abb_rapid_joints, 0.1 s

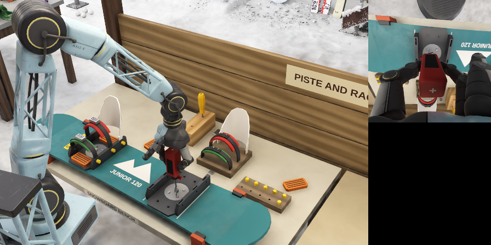R joints 31 11 -10 128 5 43 -119, 418 -291 221, 0 5 -100, 28 96 4, 34, tips 0 -28 174, 30 106 172, 0 30 177, -30 95 176. Torso joints 546. Base. Camera -652 -810 1239, 75 33 -58, 36 -93 -6
MoveAbsJ [31.4,11.0,-9.7,128.3,5.4,42.9,-118.7], vmax, fine, tool0;
g_MoveTo 34.2;
Set_thumb [0.0,-27.9,174.2];
Set_index [30.3,106.1,171.5];
Set_middle [0.0,29.6,177.4];
Set_ring [-30.3,95.0,176.4];
Set_torso [545.8];
Set_base [0.0,0.0,0.0];

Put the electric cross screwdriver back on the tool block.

MoveAbsJ [31.4,11.4,-9.6,128.7,5.6,42.1,-118.8], vmax, fine, tool0;
g_MoveTo 19.5;
Set_thumb [0.0,7.3,158.4];
Set_index [30.3,108.2,170.5];
Set_middle [0.0,-25.7,145.5];
Set_ring [-30.3,94.7,176.5];
Set_torso [545.0];
